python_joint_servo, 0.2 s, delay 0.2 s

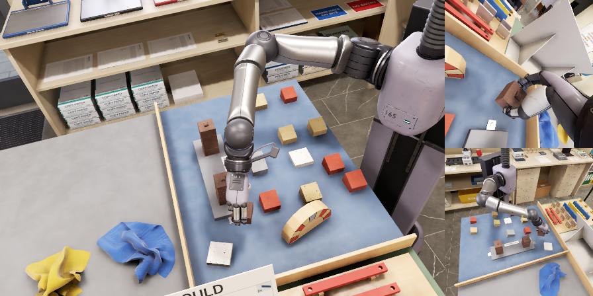R joints 110 51 64 92 -80 -43 1, 578 -148 111, 0 -1 -100, 81 59 0, 43, tips 13 11 104, 19 67 105, 5 66 105, -9 36 47. Torso joints 750. Base. Camera 900 216 868, -42 -54 -73, -71 70 -10
arm.servo_j([1.912, 0.898, 1.120, 1.605, -1.388, -0.744, 0.024])
arm.gripper.move(0.043)
arm.move_thumb(0.013, 0.011, 0.104)
arm.move_index(0.019, 0.067, 0.105)
arm.move_middle(0.005, 0.066, 0.105)
arm.move_ring(-0.009, 0.036, 0.047)
torso.move(0.750)
base.move(0.000, 0.000, 0.000)

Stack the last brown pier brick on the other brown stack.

arm.servo_j([2.150, 1.002, 0.983, 1.821, -1.800, -0.964, 0.904])
arm.gripper.move(0.028)
arm.move_thumb(0.014, 0.034, 0.100)
arm.move_index(0.019, 0.056, 0.104)
arm.move_middle(0.005, 0.054, 0.102)
